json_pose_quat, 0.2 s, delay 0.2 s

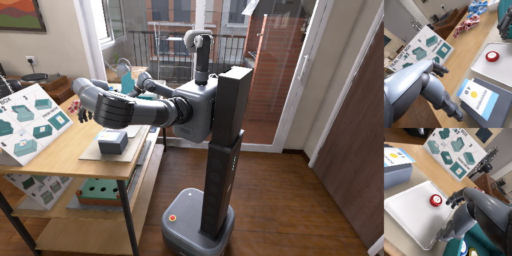R 525 13 113, -1 0 -100, 81 59 0, 73, tips 17 2 124, 28 91 125, 6 91 125, -17 91 121. L 467 298 184, 0 0 -100, -100 -1 0, 96, tips 17 13 122, 29 -106 123, 6 -107 125, -18 -107 121. Base. Camera -350 801 679, 41 -75 -52, -87 -50 4
{"right": {"position": [0.525, 0.013, 0.113], "rotation": [0.004, -0.455, -0.891, 0.001], "gripper": 0.073, "thumb": [0.017, 0.002, 0.124], "index": [0.028, 0.091, 0.125], "middle": [0.006, 0.091, 0.125], "ring": [-0.017, 0.091, 0.121]}, "left": {"position": [0.467, 0.298, 0.184], "rotation": [0.002, 0.710, -0.705, 0.000], "gripper": 0.096, "thumb": [0.017, 0.013, 0.122], "index": [0.029, -0.106, 0.123], "middle": [0.006, -0.107, 0.125], "ring": [-0.018, -0.107, 0.121]}, "base": [0.000, 0.000, 0.000]}

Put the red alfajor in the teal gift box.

{"right": {"position": [0.556, 0.088, 0.090], "rotation": [0.003, -0.440, -0.898, -0.001], "thumb": [0.017, 0.001, 0.124], "middle": [0.006, 0.092, 0.124], "ring": [-0.016, 0.091, 0.121]}}
